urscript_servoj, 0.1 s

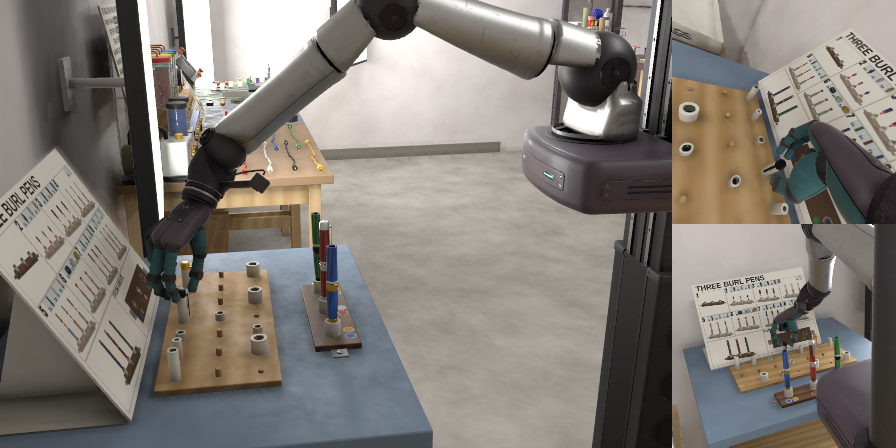R joints -7 73 -21 61 81 49 -107, 723 66 67, 5 4 -100, 61 79 7, 29, tips 15 25 124, 24 69 125, 6 69 125, -10 40 66, -21 39 60. Torso joints 819. Base. Camera 542 1093 514, -6 -95 -32, -100 7 -1
servoj([-0.1171, 1.2703, -0.3744, 1.0566, 1.4133, 0.8489, -1.8660])
rq_move(178)
set_thumb([0.015, 0.025, 0.124])
set_index([0.024, 0.069, 0.125])
set_middle([0.006, 0.069, 0.125])
set_ring([-0.010, 0.040, 0.066])
set_little([-0.021, 0.039, 0.060])
set_torso([0.819])
set_base([0.000, 0.000, 0.0000])

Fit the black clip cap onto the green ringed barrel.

servoj([-0.1164, 1.2720, -0.3738, 1.0545, 1.4135, 0.8486, -1.8658])
rq_move(181)
set_thumb([0.015, 0.027, 0.124])
set_index([0.024, 0.067, 0.125])
set_middle([0.006, 0.067, 0.125])
